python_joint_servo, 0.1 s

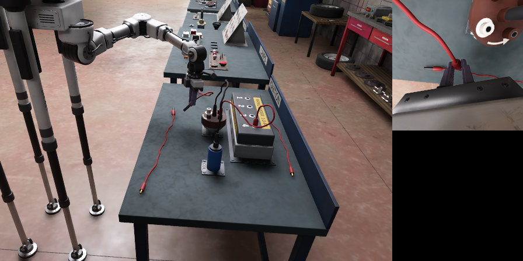R joints -62 98 97 108 -98 -82 -68, 704 64 894, -4 -2 -100, 39 -92 1, 18. Torso joints 642. Base. Camera 732 -1163 1502, 0 85 -53, 100 4 6
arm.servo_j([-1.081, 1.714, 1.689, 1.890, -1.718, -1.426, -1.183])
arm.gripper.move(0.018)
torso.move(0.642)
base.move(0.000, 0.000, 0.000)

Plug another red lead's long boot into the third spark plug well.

arm.servo_j([-1.110, 1.728, 1.669, 1.911, -1.639, -1.397, -1.041])
arm.gripper.move(0.000)
